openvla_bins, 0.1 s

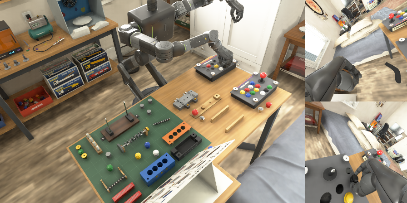R 457 -234 1408, 10 70 71, 93 18 -31, 12, tips 14 29 124, 15 67 125, 7 44 65, -10 42 58, -22 41 52. L 570 -558 1536, 10 71 70, -84 -32 44, 0, tips 12 -44 121, 24 -48 125, 6 -53 126, -10 -42 61, -22 -40 55. Base. Camera 1735, -10 -70 -70

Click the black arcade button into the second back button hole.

128 128 128 128 128 128 35 128 128 128 128 130 128 128 128 128 128 128 128 128 128 128 128 128 128 128 128 128 1 128 128 128 128 128 128 128 128 128 128 128 128 128 128 128 128 128 128
